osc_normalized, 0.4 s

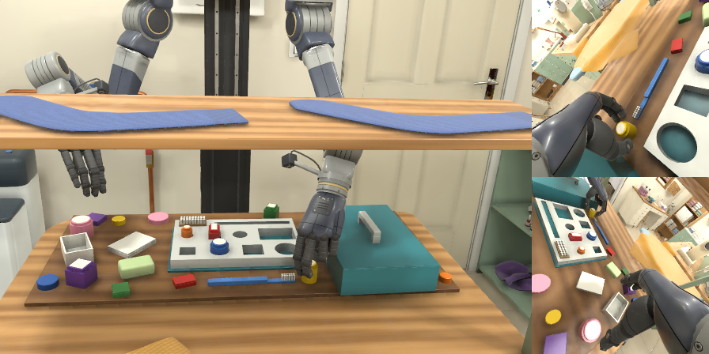R 459 -308 151, 0 0 -100, 82 58 0, 96, tips 15 -12 123, 21 106 124, 4 106 125, -13 107 122, -28 104 102. L 640 131 46, -1 0 -100, -87 50 0, 38, tips 15 -19 124, 24 -72 125, 7 -73 125, -10 -40 66, -21 -39 59. Base. Camera 1468 -67 541, -93 12 -35, 11 99 4

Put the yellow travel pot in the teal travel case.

[0.000, 0.000, 0.000, 0.000, 0.000, 0.000, -1.00, 0.000, 0.000, 0.000, 0.000, 0.000, 0.000, 0.000, 0.000, 0.000, 0.000, 0.000, 0.000, 0.000, 0.000, 0.000, 0.000, -0.004, -0.010, 0.000, 0.000, 0.000, 0.47, 0.001, -0.027, 0.000, 0.000, 0.037, 0.000, 0.000, 0.037, 0.000, 0.000, 0.000, 0.000, 0.000, 0.000, 0.000, 0.000, 0.000, 0.000]
